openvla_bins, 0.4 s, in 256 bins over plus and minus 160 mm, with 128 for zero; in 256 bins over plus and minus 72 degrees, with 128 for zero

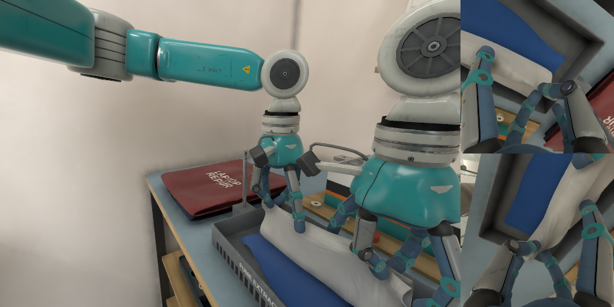R 164 125 228, 0 96 27, 97 -7 24, 0, tips 0 -2 120, 75 0 122, 0 11 120, -40 0 123. L 83 88 382, 1 97 25, -97 7 -23, 0, tips 0 11 120, 76 0 122, 0 -1 118, -41 0 123. Base. Head 39 15. Camera 271, 0 -97 -26

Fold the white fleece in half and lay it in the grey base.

123 134 126 128 128 128 0 128 128 128 128 128 128 128 128 128 128 128 128 122 134 126 128 128 128 0 128 128 128 128 128 128 128 128 128 128 128 128 128 128 128 128 128
